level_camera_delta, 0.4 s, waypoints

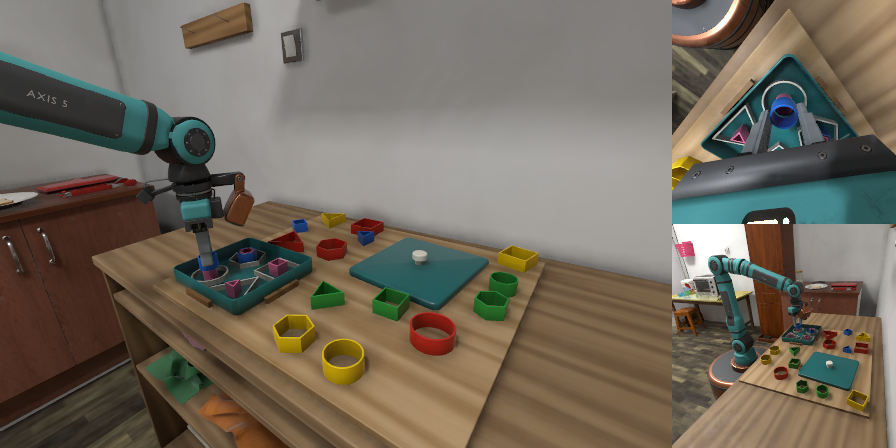R -273 271 600, 0 100 1, -36 -1 93, 36. Base. Camera 340, -2 34 94, 100 5 0

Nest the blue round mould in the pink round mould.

R499522500500500500496 B500500500
